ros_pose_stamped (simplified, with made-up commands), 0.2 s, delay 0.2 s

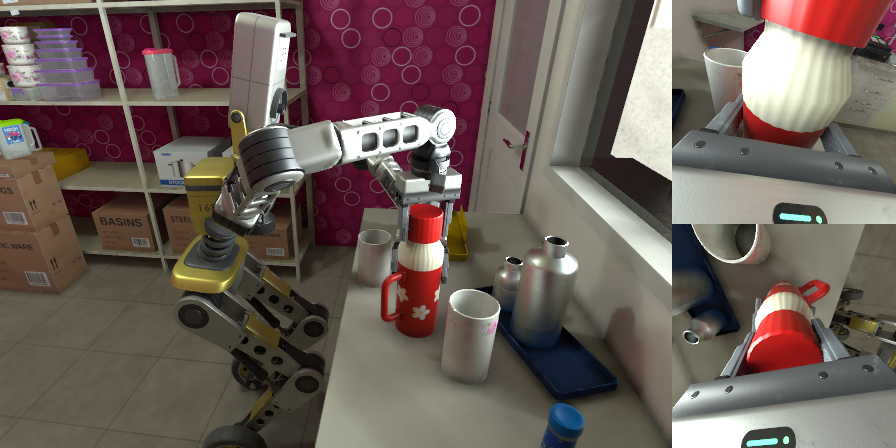R 436 -304 971, 0 0 -100, -97 -22 0, 71. L 433 -308 876, -16 -97 -15, -99 16 0, 88. Base. Camera 296 -1010 1340, -4 90 -44, 100 3 -2
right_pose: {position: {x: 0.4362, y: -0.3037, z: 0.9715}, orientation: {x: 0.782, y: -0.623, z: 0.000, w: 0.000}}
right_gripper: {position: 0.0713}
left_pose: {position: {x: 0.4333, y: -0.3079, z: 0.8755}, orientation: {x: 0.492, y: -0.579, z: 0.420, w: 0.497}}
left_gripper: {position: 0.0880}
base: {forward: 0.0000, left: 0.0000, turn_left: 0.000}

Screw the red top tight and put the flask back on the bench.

right_pose: {position: {x: 0.4363, y: -0.3027, z: 0.9715}, orientation: {x: 0.749, y: -0.663, z: 0.000, w: 0.000}}
right_gripper: {position: 0.0612}
left_pose: {position: {x: 0.4362, y: -0.3103, z: 0.8755}, orientation: {x: 0.507, y: -0.567, z: 0.431, w: 0.486}}
left_gripper: {position: 0.0778}
